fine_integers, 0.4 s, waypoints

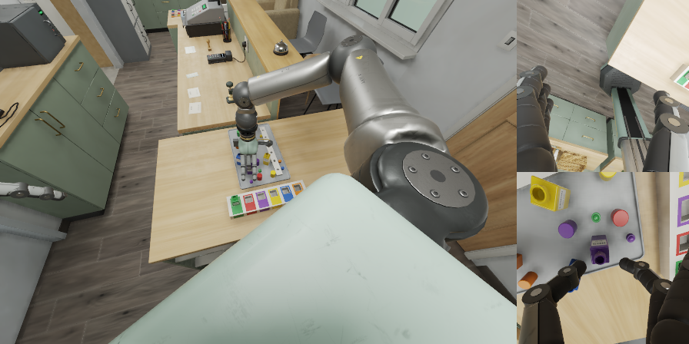R 495 -295 961, -4 3 -100, -80 60 5, 41, tips 0 -30 145, 23 101 131, 0 28 147, -23 99 132. L 491 268 1253, 0 0 -100, 0 -100 0, 126, tips 0 76 145, 23 -74 147, 0 -74 147, -23 -74 147. Base. Head -38 57. Camera 111 -44 1581, 43 -34 -84, -62 -79 0
49540,-29485,96092,13931,-27920,-645,4117,0,-3037,14458,2303,10096,13068,0,2850,14661,-2303,9925,13217,49123,26841,125312,-31414,-1,39,12610,0,7574,14486,2303,-7404,14655,0,-7404,14655,-2303,-7404,14655,0,0,0,-6630,9942

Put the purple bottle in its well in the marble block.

49767,-29750,95179,13909,-27947,-567,4153,0,-3008,14457,2303,10324,12824,0,2906,14651,-2303,10226,13015,49107,26900,125308,-31417,0,52,12610,0,7574,14486,2303,-7404,14655,0,-7404,14655,-2303,-7404,14655,-2,11,2,-6624,9940
